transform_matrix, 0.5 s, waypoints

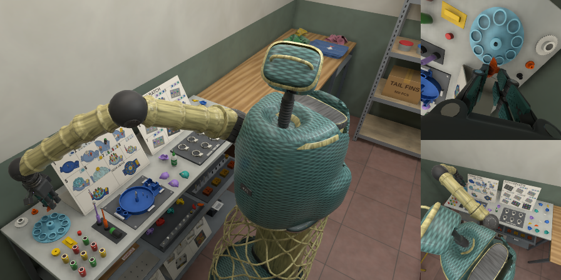R 799 -503 115, -21 -11 -97, 49 -87 0, 20. Camera 862 578 1137, -50 -61 -61, -79 62 3
matrix: 0.846 0.490 -0.210 0.799 0.477 -0.872 -0.113 -0.503 -0.239 -0.004 -0.971 0.115; gripper: 0.020

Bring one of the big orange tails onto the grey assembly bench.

matrix: 0.158 0.987 -0.017 0.777 0.986 -0.159 -0.056 -0.384 -0.058 -0.008 -0.998 0.184; gripper: 0.013
